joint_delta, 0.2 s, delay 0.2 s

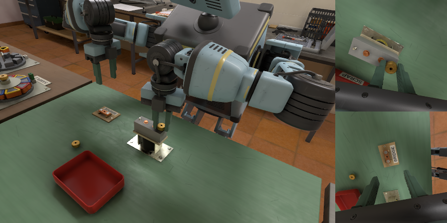R joints 137 55 -81 124 110 -102 -17, 397 -229 162, 2 1 -100, -100 1 -2, 54. L joints 131 20 -86 105 102 -94 -80, 441 36 110, 0 -1 -100, -25 97 -1, 24. Torso joints 363. Base. Camera 855 302 502, -70 -42 -57, -55 83 6

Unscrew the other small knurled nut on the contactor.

R501500501500501500500500 L537499461498526532999492 B500500500
